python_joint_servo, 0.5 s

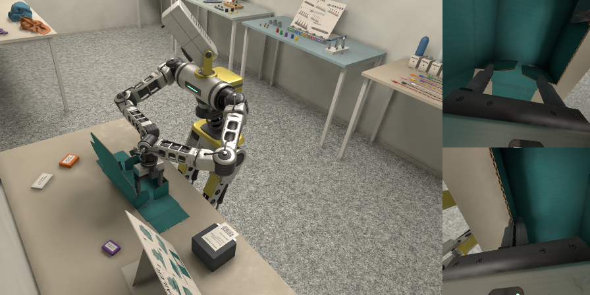R joints 68 5 -87 93 68 -92 -4, 363 56 48, 1 0 -100, 100 1 1, 3. L joints 70 42 -76 102 74 -92 -33, 447 176 87, 4 0 -100, -100 0 -4, 87. Torso joints 407. Base. Camera 925 1091 1030, -55 -59 -58, -76 64 7
right.servo_j([1.194, 0.093, -1.514, 1.618, 1.193, -1.604, -0.072])
right.gripper.move(0.003)
left.servo_j([1.215, 0.739, -1.329, 1.775, 1.289, -1.599, -0.571])
left.gripper.move(0.087)
torso.move(0.407)
base.move(0.000, 0.000, 0.000)

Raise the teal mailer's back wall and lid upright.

right.servo_j([1.205, 0.091, -1.502, 1.646, 1.211, -1.630, -0.047])
right.gripper.move(0.018)
left.servo_j([1.197, 0.739, -1.338, 1.761, 1.302, -1.596, -0.582])
left.gripper.move(0.079)
torso.move(0.406)
